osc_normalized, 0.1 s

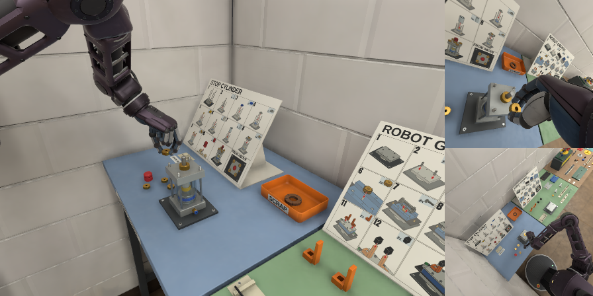R 457 -116 1041, 0 0 -100, 83 -55 0, 14, tips 13 25 104, 20 51 105, 5 53 105, -9 35 47, -18 35 43. Base. Camera 275 -691 1328, 46 77 -44, 86 -52 -1

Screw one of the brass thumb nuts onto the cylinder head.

[0.020, -0.070, -0.033, -0.007, 0.000, -0.071, 1.00, 0.000, 0.000, 0.000, 0.000, 0.000, 0.000, 0.000, 0.000, 0.000, 0.000, 0.000, 0.000, 0.000, 0.000, 0.000, 0.000, 0.000, 0.000]
